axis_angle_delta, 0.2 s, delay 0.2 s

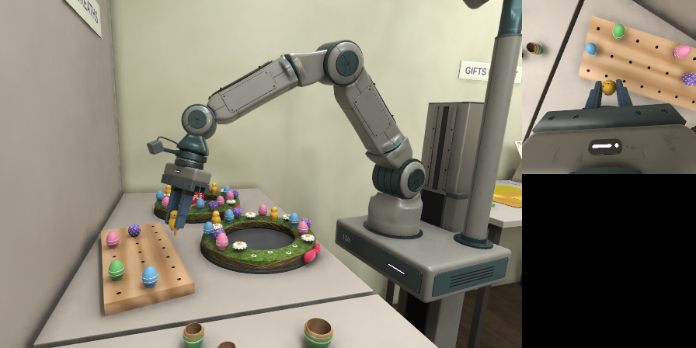R 689 -5 127, 28 15 -95, 47 -89 0, 25. Base. Camera 753 641 358, -37 -91 -19, -93 37 3

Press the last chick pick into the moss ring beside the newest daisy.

position: -4.0 0.8 0.1; rotation: 0.01 0.01 1.00 18.7; gripper: 1.3
